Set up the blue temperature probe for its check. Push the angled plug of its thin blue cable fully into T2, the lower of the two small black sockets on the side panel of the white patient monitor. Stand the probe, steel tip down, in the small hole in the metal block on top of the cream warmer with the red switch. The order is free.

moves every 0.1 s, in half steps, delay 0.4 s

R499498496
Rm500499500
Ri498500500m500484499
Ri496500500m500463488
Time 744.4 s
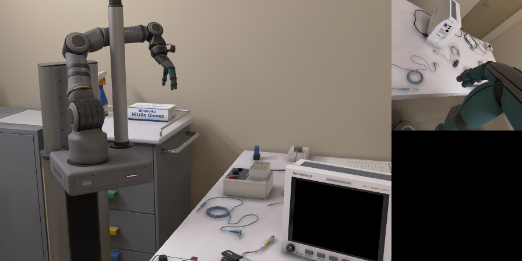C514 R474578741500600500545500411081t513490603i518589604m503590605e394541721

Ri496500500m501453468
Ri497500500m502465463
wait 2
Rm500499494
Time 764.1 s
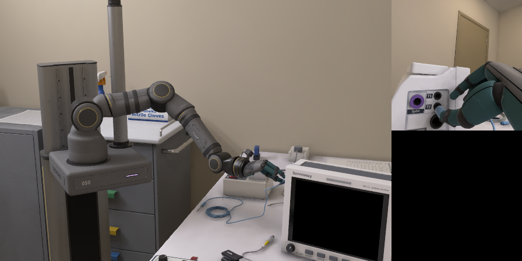C514 R563632631586545477511439422011t511521605i513553605m506536563e470582698

Rt505514497
Rt506515497
Rt505514497
hold
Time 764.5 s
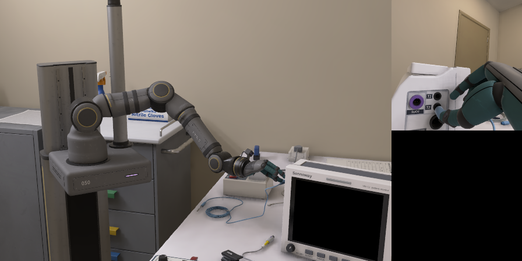C514 R564632630586546477512439422012t511520605i513553605m506536563e470582697

R507498493t504512497
R507498491
hold
R505498493
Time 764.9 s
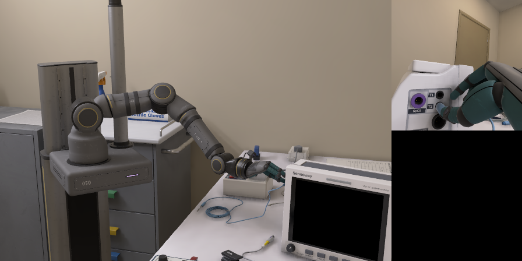C514 R566633630586546477512439422007t513525605i513553605m506536563e471583696

R487496506
R460490524
R435486542t502508497e477458555
R421486550t498495501
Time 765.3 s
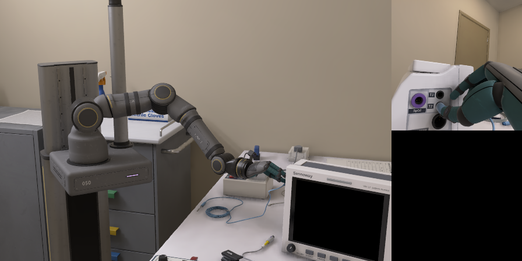C514 R566633630586546477511438422006t513526605i513553605m506536563e471583696

R437488539t497491502
R464494521t497491502
hold
Rt499497501
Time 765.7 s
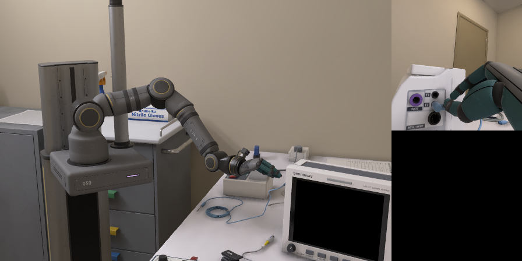C514 R560632633586545476511438422000t516536602i513553605m506536563e469579701

hold
hold
Rt499498500i499503501
Rt500489502i499513503
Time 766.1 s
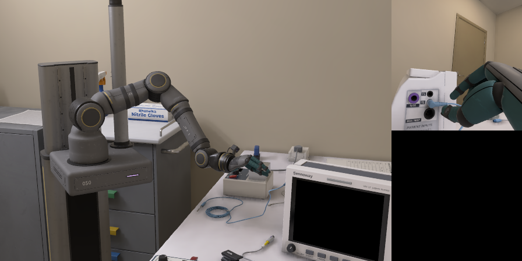C514 R553630638586545476511438422005t513527604i513553605m506536563e465574707

R498498498t499477501i499525501
Rt500469499i500529498
Rt500474497i501522496
Ri501512497
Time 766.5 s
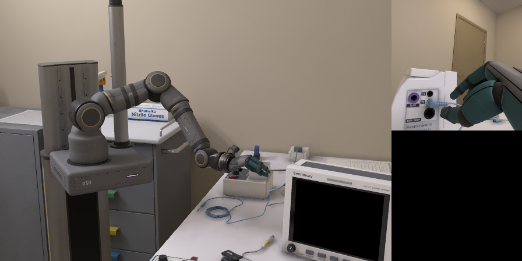C514 R553630638586545476511438422009t513524605i513555606m506536563e465574707

hold
hold
hold
R498500498e501496492
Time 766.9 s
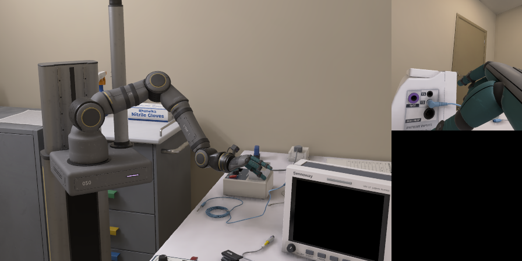C514 R552630638586545476511438422055t512493604i512586605m506536563e465574707

Re501484480
R498500500t500501501i500498501e503478468
R484504522498494510500t500507501i500493500e491460478
R468512550496488524500t501510499i500488494
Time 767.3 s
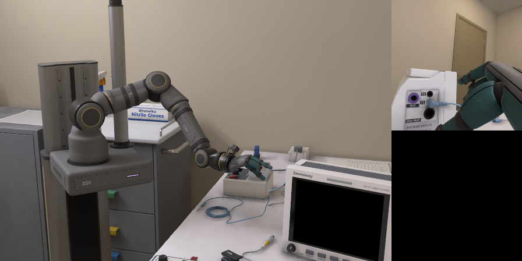C514 R552630638586545476511438422060t512490603i513588604m506536563e465574707

R454518572494482536500t501512494i500488489
R449522581494480540500t500509494i500490487
R449524581495480542500i500491492
R449524581495480542500t496498492i501490496
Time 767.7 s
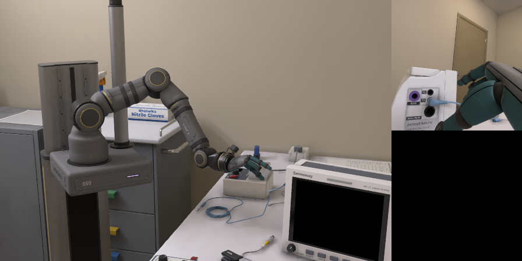C514 R552631639586546476512438422057t512491603i513584605m506536563e466570703

R451522581496480540500i501490499
R451522581494480540500t499500488i501495500e453460527
R451522581496480540500t500507492i501495500e453464527
R450524583495480542500t501511495i501496500e454464519
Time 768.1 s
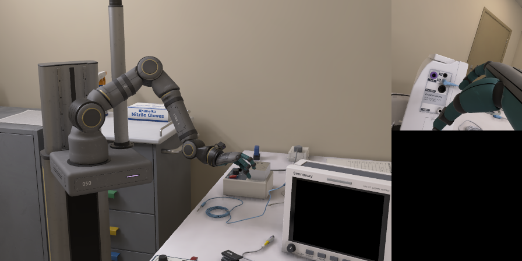C514 R543635653575563483534440427031t513508606i513568592m506536563e459561707

R450524583496480540500t501510497i500496500e459460502
R451524581494480540500t501510499e463460488
R451524581494480540500t500502499i500497499m500500499e468464485
R452524584496480540500t500497500i500499500m499500500e470470487
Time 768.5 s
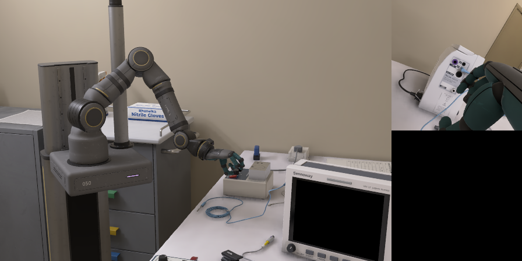C514 R534640668559580489556449435026t513509593i514559591m506536563e451553711

R452524584495480542500t500501500i500501500e475476490
R453526582495480542500e479482493
R453528578495480542500t501504500i500501500e489488492
R456534572496480540500t500502499i500497499m501500500e499496494
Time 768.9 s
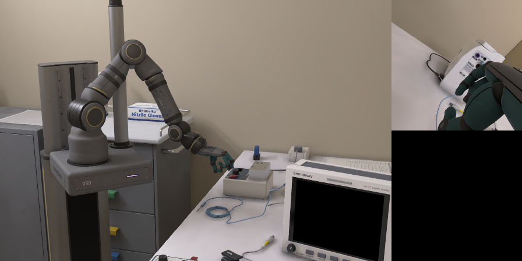C514 R523645684537592491576464446013t514520590i515555591m506536562e444546711

R462540561494480538500t501509497i502490496m501500498
R468548552495482534500t500501500i500500501m500501500
R474554536496488524500t500500501m500500501
R478562525i499505502m500500501
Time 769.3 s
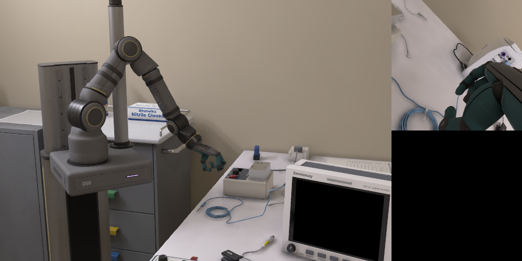C514 R515650697517598491587481455012t514521590i515556591m505536562e440543709

R482570511e533542523
R487574504
R492556497
R497530495
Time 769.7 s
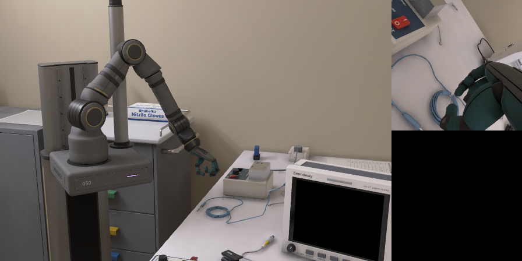C514 R508659708497599489594499465009t514524590i515554592m505536562e442545710

hold
hold
hold
hold
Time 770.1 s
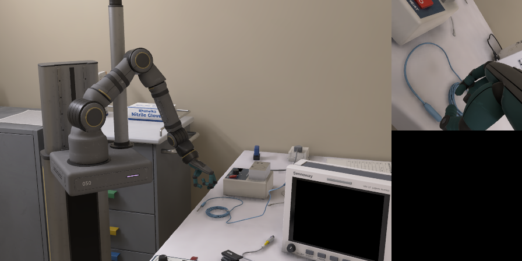C514 R506671709496599488594500466009t514524590i515555592m505536562e448553715

hold
hold
hold
R497528491
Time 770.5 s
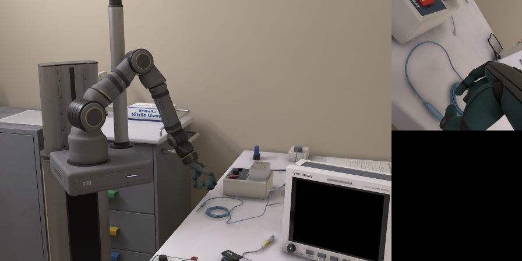C514 R506671709496599489594500466009t514524590i515555592m505536562e448554715

R494554485
R494566485
R496554489
R499538496
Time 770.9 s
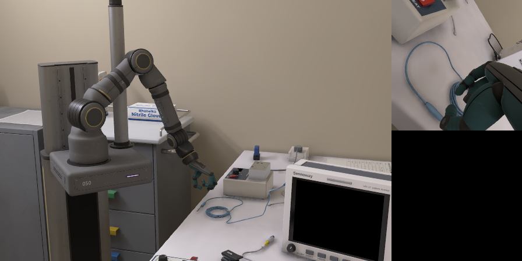C514 R506671709496599489594500466009t514524590i515555592m505536562e448554715

R499528496
R500520498
R498514498
R500508500
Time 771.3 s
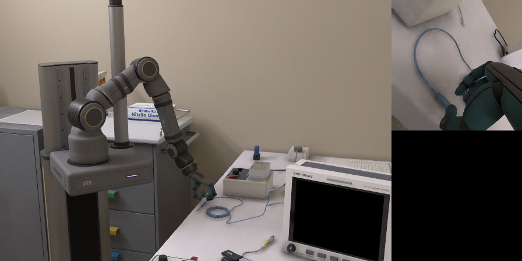C514 R505681707496599488594500466009t514524590i515555592m505536562e453561717

R498502498500498502500
hold
hold
Ri499501501
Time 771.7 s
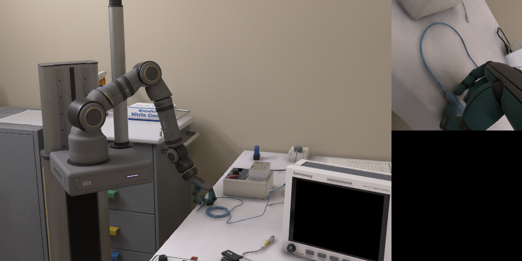C514 R505685707496599489594500466009t514524590i515555591m505536562e455565717

Rt500503500i500498501
R498502498t500505500i500496501
Ri500495500
Ri500495500
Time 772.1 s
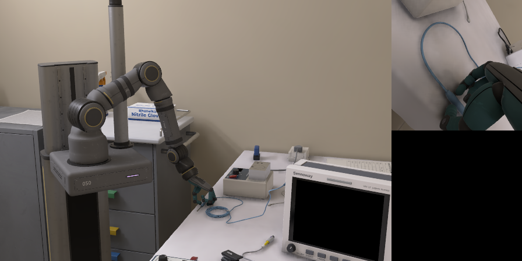C514 R505686707496599488594500466009t514524590i515555591m505536562e455565717

R498500500i500496501
Rt500501500i500496501
Rt500497500i500500501
Rt500500499i500498499m500500499
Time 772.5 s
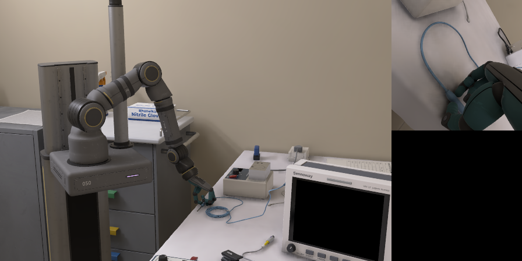C514 R505686707496599488594500466003t514528590i515551591m505536562e455565717

Rt501504497i501496497m500500497
R498498498t501508497i501493497
R498492498m500500497
R498482498m500500497
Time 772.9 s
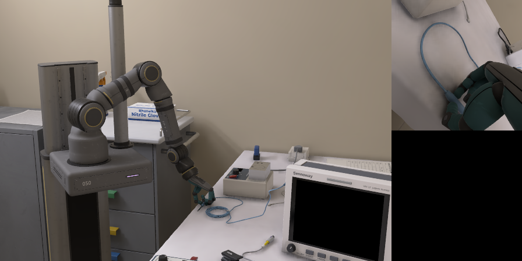C514 R505685707496599488594500466003t514527591i515548592m505536562e455565717

R498474498i501494497
R500462498m500500497
R500454498
R500448498
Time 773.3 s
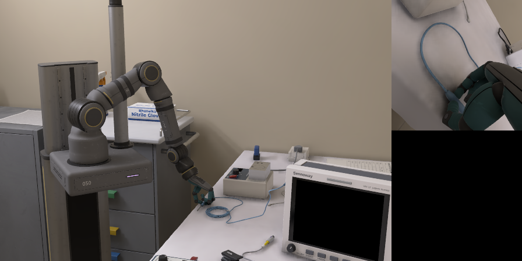C514 R505685707495599488594500467000t515529590i516547591m506536559e455564717

R500450498t501504499i501496498m500500498
R498466498t500502499i500497499m500501498
Rm500501499
hold
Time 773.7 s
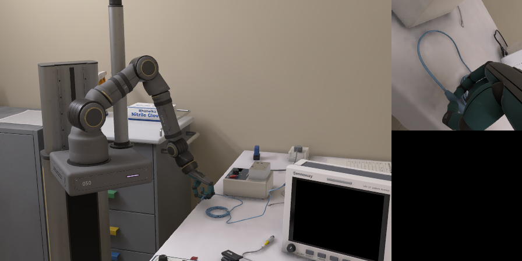C514 R505678707495599488594500467000t515529590i516546591m506537556e452560716

Rm500500501
hold
R502494498504500499500
R519472509515502494500
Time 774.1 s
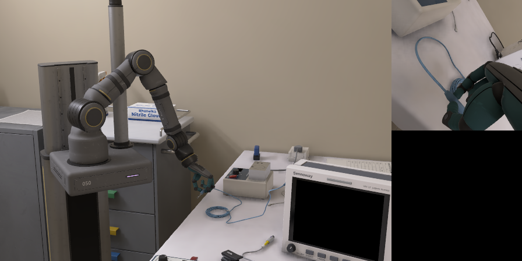C514 R505673707495599488594500466001t514528590i515547592m506537554e449555715

R535446520530502489500
R548426528541502486500
R552420530545500485500
R554420531545502485500i501497498m500500501
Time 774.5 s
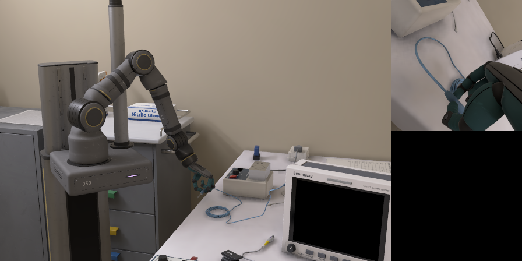C514 R505673707496599490594501466001t514528590i515547592m506537555e449554715

R554420531543502483500
R552420530543502483500t501504499i501496498m500500499
R552422530543500483500
R554426531545500485500t501505498i501495497
